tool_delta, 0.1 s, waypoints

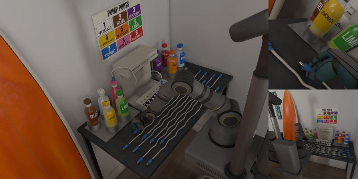R -101 1052 943, -7 100 -7, -76 0 65, 8, tips 12 29 104, 20 50 105, 5 49 104. Base. Camera 1072, -7 62 78, 99 11 0

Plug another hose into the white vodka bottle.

R502500482500500500492t503518494i498490496m500493496 B500500500
